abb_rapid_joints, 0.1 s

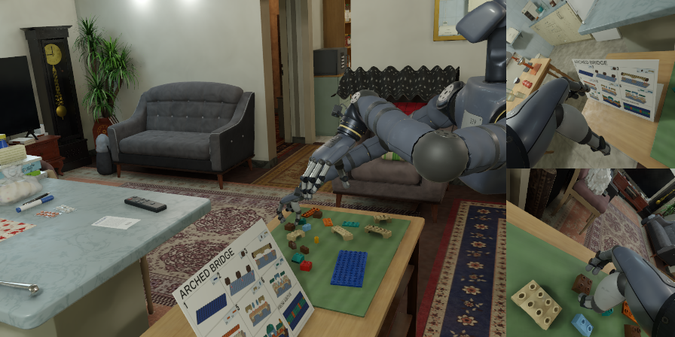R joints 40 51 -59 68 26 -46 68, 622 -468 43, 4 -3 -100, 84 -53 5, 43, tips 15 18 124, 23 76 125, 6 77 125, -10 40 66, -22 39 59. L joints 95 41 -81 118 61 -105 95, 532 161 395, 0 0 -100, -91 -42 0, 96, tips 15 12 123, 21 -106 124, 4 -106 125, -13 -107 122, -28 -104 102. Torso joints 727. Base. Camera 628 1285 792, 7 -96 -29, -100 -5 -6
T_ROB_R: MoveAbsJ [40.1,50.6,-59.4,68.0,26.0,-46.2,68.2], vmax, fine, tool0;
T_ROB_R: g_MoveTo 43.4;
T_ROB_R: Set_thumb [14.6,18.0,124.0];
T_ROB_R: Set_index [23.5,75.8,125.4];
T_ROB_R: Set_middle [5.9,77.1,124.8];
T_ROB_R: Set_ring [-10.1,40.0,65.9];
T_ROB_R: Set_little [-21.6,39.3,59.3];
T_ROB_L: MoveAbsJ [94.9,40.9,-81.2,118.2,60.9,-104.7,95.4], vmax, fine, tool0;
T_ROB_L: g_MoveTo 96.0;
T_ROB_L: Set_thumb [15.1,12.0,123.1];
T_ROB_L: Set_index [21.1,-105.7,124.2];
T_ROB_L: Set_middle [4.0,-106.2,125.3];
T_ROB_L: Set_ring [-12.5,-106.9,121.5];
T_ROB_L: Set_little [-28.1,-104.4,102.2];
Set_torso [727.5];
Set_base [0.0,0.0,0.0];

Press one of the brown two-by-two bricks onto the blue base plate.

T_ROB_R: MoveAbsJ [39.6,49.5,-59.4,66.2,25.2,-45.0,68.3], vmax, fine, tool0;
T_ROB_R: g_MoveTo 36.6;
T_ROB_R: Set_thumb [14.6,20.7,124.0];
T_ROB_R: Set_index [23.5,70.8,125.4];
T_ROB_R: Set_middle [5.9,73.1,124.8];
T_ROB_R: Set_little [-21.1,39.6,58.6];
Set_base [0.2,0.0,0.0];
